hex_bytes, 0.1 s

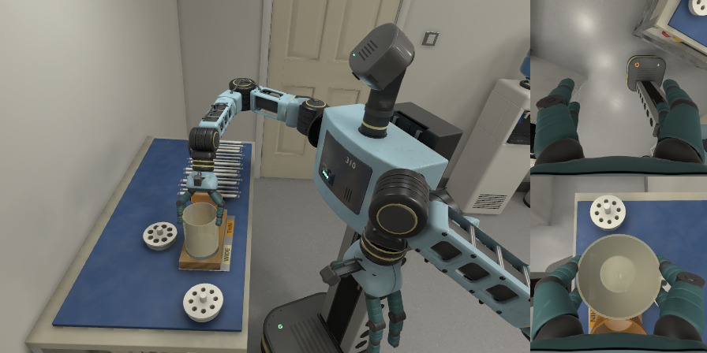R -137 637 667, 0 84 -54, -100 -1 0, 87, tips 19 -51 131, 19 52 131, -19 51 132, -19 -51 132. L 184 472 310, 0 100 0, -39 0 92, 112, tips 19 66 131, 19 -66 131, -19 -66 131, -19 66 131. Base. Camera 795, 4 58 81, 100 -7 0

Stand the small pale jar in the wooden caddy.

7F77FC8178008008005B9800800800800800800800800800800800800800800800800800800000800800800800800800800800800800800800800800800
